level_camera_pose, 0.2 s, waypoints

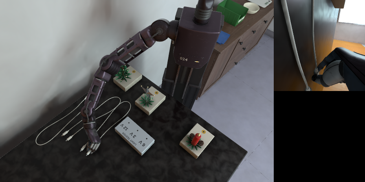R -242 1061 368, -43 62 -66, 83 -1 -55, 1, tips 12 30 105, 13 51 106, 5 37 62, -8 34 55, -18 32 50. Base. Camera 2071, 0 82 57, 100 0 0
R440765342457562434583499445001t500500500i500500500m500500500r500500500l500500500 B500500500

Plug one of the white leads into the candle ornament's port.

R440764342458563435583499445000t502511497i503486496m500500497r500500498l501500498
